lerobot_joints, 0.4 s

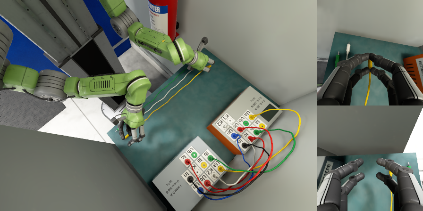R joints -40 -46 82 64 11 -142 -90, 385 -157 109, 25 -64 -72, -95 -1 -32, 27, tips 19 -21 146, 18 22 147, -18 22 147, -18 -21 146. L joints -2 -42 56 93 -4 -105 -151, 426 340 100, 31 60 -74, 95 -12 30, 0, tips 19 3 145, 18 -6 146, -18 -7 146, -18 8 146. Torso joints 740. Base. Camera 542 -99 746, -24 19 -95, 76 65 -6
{"right_j1.pos": -39.8, "right_j2.pos": -45.8, "right_j3.pos": 82.0, "right_j4.pos": 63.8, "right_j5.pos": 11.4, "right_j6.pos": -142.2, "right_j7.pos": -90.5, "right_grip.pos": 22, "right_thumb_x.pos": 18.9, "right_thumb_y.pos": -21.3, "right_thumb_z.pos": 146.5, "right_index_x.pos": 18.4, "right_index_y.pos": 21.8, "right_index_z.pos": 146.5, "right_middle_x.pos": -18.4, "right_middle_y.pos": 21.6, "right_middle_z.pos": 146.5, "right_ring_x.pos": -18.4, "right_ring_y.pos": -21.1, "right_ring_z.pos": 146.4, "left_j1.pos": -1.7, "left_j2.pos": -41.6, "left_j3.pos": 56.2, "left_j4.pos": 93.3, "left_j5.pos": -4.1, "left_j6.pos": -105.5, "left_j7.pos": -151.1, "left_grip.pos": 0, "left_thumb_x.pos": 18.6, "left_thumb_y.pos": 2.6, "left_thumb_z.pos": 144.7, "left_index_x.pos": 18.4, "left_index_y.pos": -5.9, "left_index_z.pos": 145.8, "left_middle_x.pos": -18.4, "left_middle_y.pos": -7.5, "left_middle_z.pos": 146.2, "left_ring_x.pos": -18.4, "left_ring_y.pos": 7.6, "left_ring_z.pos": 146.0, "t1.pos": 739.6, "forward.pos": 0.0, "left.pos": 0.0, "turn_left.pos": 0.0}

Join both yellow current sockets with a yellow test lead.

{"right_j1.pos": -45.7, "right_j2.pos": -41.7, "right_j3.pos": 80.1, "right_j4.pos": 52.1, "right_j5.pos": 13.1, "right_j6.pos": -150.8, "right_j7.pos": -86.0, "right_grip.pos": 22, "right_thumb_x.pos": 18.9, "right_thumb_y.pos": -21.3, "right_thumb_z.pos": 146.4, "right_index_x.pos": 18.4, "right_index_y.pos": 21.3, "right_index_z.pos": 146.5, "right_middle_x.pos": -18.4, "right_middle_y.pos": 21.3, "right_middle_z.pos": 146.5, "right_ring_x.pos": -18.4, "right_ring_y.pos": -21.4, "right_ring_z.pos": 146.5, "left_j1.pos": 2.7, "left_j2.pos": -37.8, "left_j3.pos": 62.7, "left_j4.pos": 89.1, "left_j5.pos": 12.2, "left_j6.pos": -114.0, "left_j7.pos": -142.6, "left_grip.pos": 0, "left_thumb_x.pos": 18.9, "left_thumb_y.pos": -32.8, "left_thumb_z.pos": 115.3, "left_index_x.pos": 18.4, "left_index_y.pos": 44.0, "left_index_z.pos": 96.3, "left_middle_x.pos": -18.4, "left_middle_y.pos": 43.9, "left_middle_z.pos": 96.5, "left_ring_x.pos": -18.4, "left_ring_y.pos": -43.2, "left_ring_z.pos": 97.4, "t1.pos": 739.5, "forward.pos": 0.0, "left.pos": 0.0, "turn_left.pos": 0.0}
